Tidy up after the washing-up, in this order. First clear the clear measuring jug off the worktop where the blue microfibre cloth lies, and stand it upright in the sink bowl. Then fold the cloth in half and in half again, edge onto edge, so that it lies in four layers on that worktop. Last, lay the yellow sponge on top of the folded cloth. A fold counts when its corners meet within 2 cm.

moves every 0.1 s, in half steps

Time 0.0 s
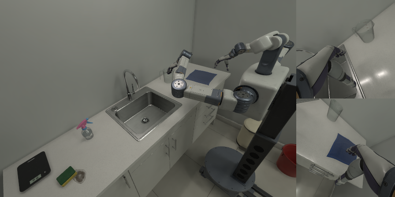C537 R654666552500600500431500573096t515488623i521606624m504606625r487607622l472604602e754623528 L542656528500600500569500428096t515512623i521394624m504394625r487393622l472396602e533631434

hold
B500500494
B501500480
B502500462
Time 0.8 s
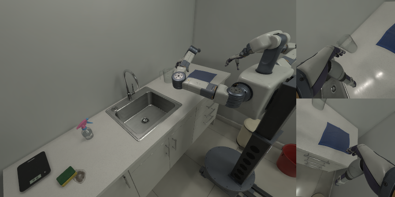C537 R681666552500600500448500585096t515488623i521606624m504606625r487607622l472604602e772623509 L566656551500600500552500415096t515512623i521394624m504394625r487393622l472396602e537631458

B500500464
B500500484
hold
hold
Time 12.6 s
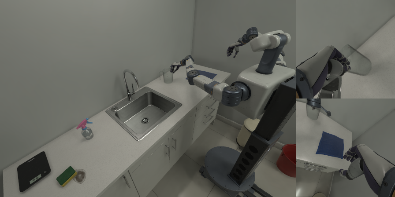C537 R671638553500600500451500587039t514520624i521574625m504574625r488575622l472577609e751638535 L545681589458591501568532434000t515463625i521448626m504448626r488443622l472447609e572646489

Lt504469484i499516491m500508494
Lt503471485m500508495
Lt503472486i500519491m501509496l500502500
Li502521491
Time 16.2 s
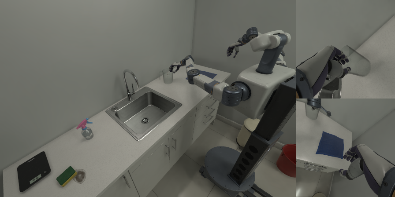C537 R671638553500600500451500587039t514520624i521574625m504574625r488575622l472577609e751638535 L546681589458591500569531434015t515467624i521437625m504436625r487436621l472434609e572645489

Li500499500
hold
Lt500502500
Lt500494500i500504500m500505500r500504500l501505500
Lt500494500
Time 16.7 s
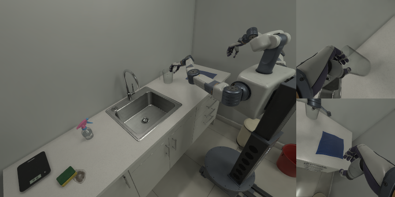C537 R671638553500600500451500587039t514520624i521574625m504574625r488575622l472577609e751638535 L546681589458591500569531434016t515468625i521437625m504438625r487437621l472435609e572645489

Li500505500m500505500r500505500l500505500
Lt500500499i500505500m500505500r500505500l500505500
Lt500501500i500505500m500505500r500505500l500505500
Li500505500m500505500r500505500l500505500
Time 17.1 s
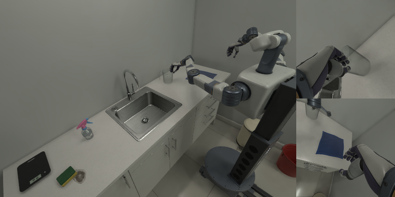C537 R671638553500600500451500587039t514520624i521574625m504574625r488575622l472577609e751638535 L546681589458591500569531434006t515465624i521444625m504445625r487443621l472442609e572645489

Li500505500m500505500r500505500l500505500
Lt500495498i500502499m500501499r500504500
Lt502479493i499509496m501505497r501503499
Lt504465483i499517492m501509495r501505498l500504500
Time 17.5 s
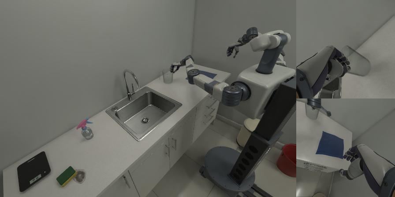C537 R671638553500600500451500587039t514520624i521574625m504574625r488575622l472577609e751638535 L546681589458591500569531434000t515463624i521448625m504448625r487447622l472447609e572645489

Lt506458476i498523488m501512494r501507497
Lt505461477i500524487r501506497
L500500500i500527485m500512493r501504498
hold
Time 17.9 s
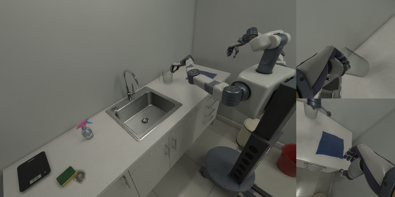C537 R671638553500600500451500587039t514520624i521574625m504574625r488575622l472577609e751638535 L546681589458591500569531434000t517459623i521446626m506449625r488450620l472450609e572645489

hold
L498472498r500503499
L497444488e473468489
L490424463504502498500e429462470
